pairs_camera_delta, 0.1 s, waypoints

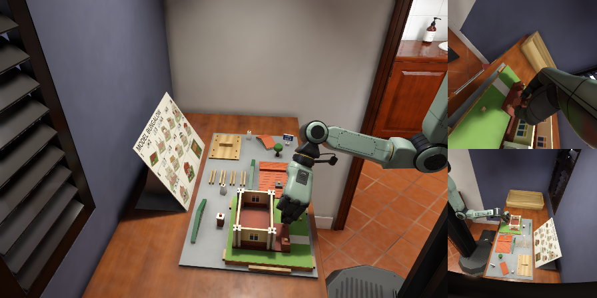R 191 201 961, -33 76 56, -14 55 -83, 8, tips 20 38 148, 21 76 149, 8 54 75, -13 52 67. Base. Camera 809, -1 -82 -57

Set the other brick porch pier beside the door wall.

position x=+1 y=+12 z=+8 rotation rx=-0.1 ry=+0.0 rz=+0.1 grip=-8 thumb thumb_x=+1 thumb_y=+13 thumb_z=-3 index index_x=+2 index_y=-12 index_z=-3 middle middle_x=+0 middle_y=-1 middle_z=+1 ring ring_x=+0 ring_y=+0 ring_z=+0 | base forward=+1 left=+0 turn_left=+0.0
